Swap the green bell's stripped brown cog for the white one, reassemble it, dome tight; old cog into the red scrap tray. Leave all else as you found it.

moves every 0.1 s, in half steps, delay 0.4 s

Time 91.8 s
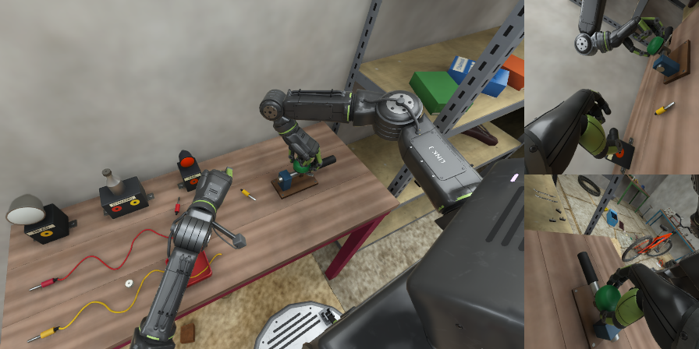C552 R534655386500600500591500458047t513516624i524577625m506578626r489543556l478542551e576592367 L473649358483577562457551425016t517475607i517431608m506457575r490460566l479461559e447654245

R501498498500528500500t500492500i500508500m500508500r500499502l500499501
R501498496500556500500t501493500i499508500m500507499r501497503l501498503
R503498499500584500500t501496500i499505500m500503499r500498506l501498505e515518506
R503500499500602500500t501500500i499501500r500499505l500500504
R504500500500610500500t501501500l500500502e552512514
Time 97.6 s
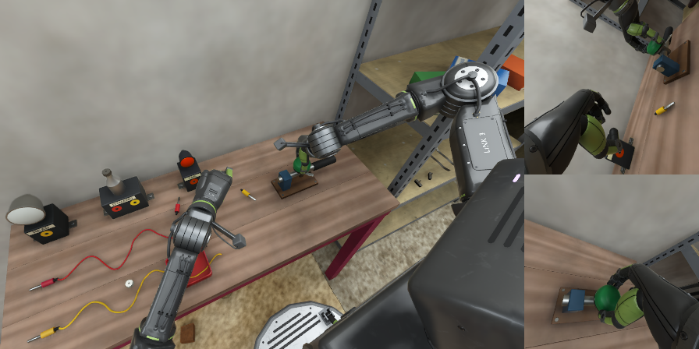C552 R533655386500600500479500598047t517515625i523577626m506578625r490541558l478541553e610577367 L473649358483577562457551426016t517475607i517431608m506457575r490460566l479461559e447654245

R504500501499432502500
R503498503499436502500r499501500
R503498503497438501500e512528503
R501498503498440499500e510550508
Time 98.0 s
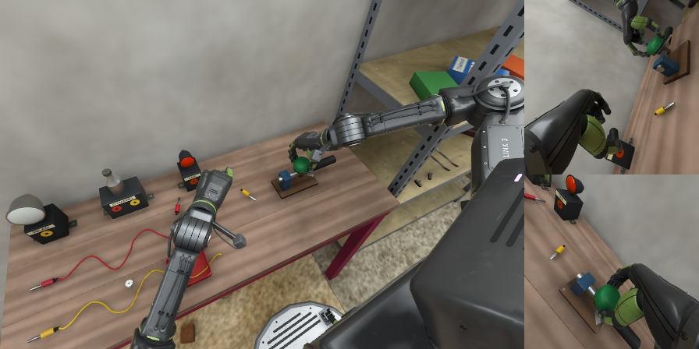C552 R533655385501600500425500567047t516516625i523578626m506578625r490542556l478542551e623580365 L473649358483577562457551425016t517475607i517431608m506457575r490460566l479461559e447654245

R501498503498440499500e506566511
R501498503497432501500e492574514
R501498503497422501500e476578516
R501498503498412499500
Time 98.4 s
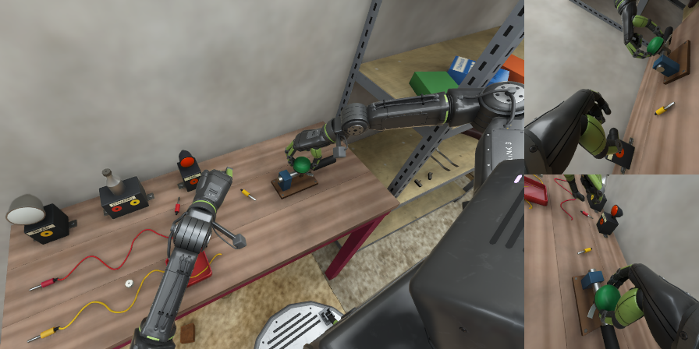C552 R533655385500600500403500525047t516516624i523578626m506578625r490542556l478542551e628583364 L473649358483577562457551425016t517475607i517431608m506457575r490460566l479461559e447654245

R501498503498400499500t498522495
R499498502498392499500
R499498502498388499500
R499498502498388499500e382496511
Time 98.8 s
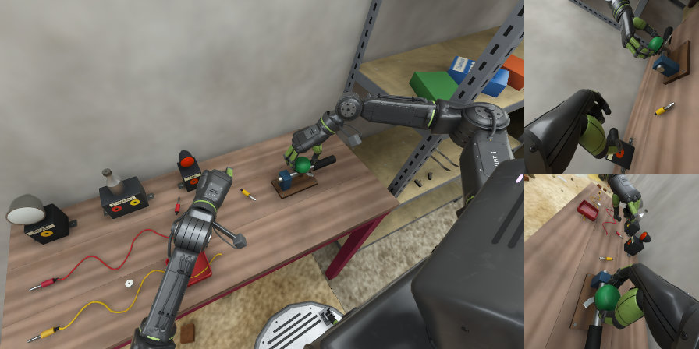C552 R534655386500600501407501464047t516516624i523578626m506579625r489543556l478542551e623600368 L473649358483576562457551425016t517475607i517431608m506457575r490460566l479461559e447653245

R499498502498388499500
R498496499500388500500e388490495
R498496499500388500500t497520496i499488498m500487497e399486488
R498496499501388498500e412468483
